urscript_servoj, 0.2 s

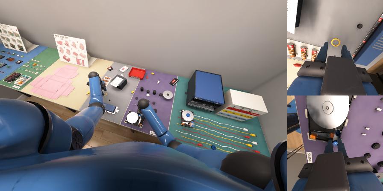R joints -42 7 96 0 -104 -61, 377 51 35, 0 0 -100, 97 23 0, 19. L joints 28 33 59 0 -92 -120, 565 470 39, 0 0 -100, -100 5 0, 46. Torso joints 730. Base. Camera 98 10 821, 52 7 -85, 14 -99 0
servoj([-0.7317, 0.1268, 1.6841, 0.0000, -1.8157, -1.0679]) # right
rq_move(204) # right
servoj([0.4828, 0.5754, 1.0247, -0.0025, -1.5984, -2.1012]) # left
rq_move(131) # left
set_torso([0.730])
set_base([0.000, 0.000, 0.0000])

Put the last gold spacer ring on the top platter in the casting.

servoj([-0.7329, 0.1270, 1.6829, -0.0024, -1.8144, -1.5645]) # right
set_base([0.000, 0.000, -0.0002])
